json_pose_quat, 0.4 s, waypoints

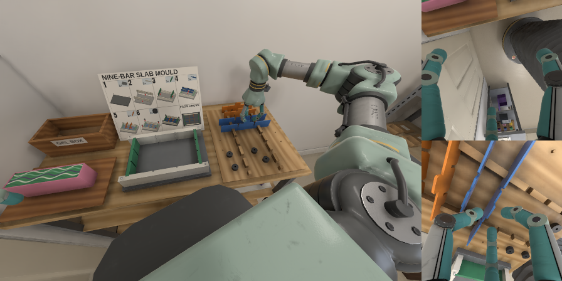R 459 -439 96, 0 0 -100, -95 31 0, 34, tips 0 -25 147, 22 13 147, -22 13 147. L 314 302 300, 0 0 -100, 0 -100 0, 142, tips 0 82 147, 71 -41 147, -71 -41 147. Base. Head -28 50. Camera 92 -37 541, 56 -30 -77, -47 -88 0
{"right": {"position": [0.459, -0.439, 0.096], "rotation": [0.001, 0.586, -0.810, -0.001], "gripper": 0.034, "thumb": [0.000, -0.025, 0.147], "index": [0.022, 0.013, 0.147], "middle": [-0.022, 0.013, 0.147]}, "left": {"position": [0.314, 0.302, 0.300], "rotation": [0.000, -1.000, 0.000, 0.001], "gripper": 0.142, "thumb": [0.000, 0.082, 0.147], "index": [0.071, -0.041, 0.147], "middle": [-0.071, -0.041, 0.147]}, "base": [0.000, 0.000, 0.000], "head": [-0.493, 0.876]}

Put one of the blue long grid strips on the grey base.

{"right": {"position": [0.459, -0.439, 0.071], "gripper": 0.017, "thumb": [0.000, -0.015, 0.147], "index": [0.014, 0.008, 0.147], "middle": [-0.014, 0.008, 0.147]}, "left": {"position": [0.314, 0.302, 0.299]}}
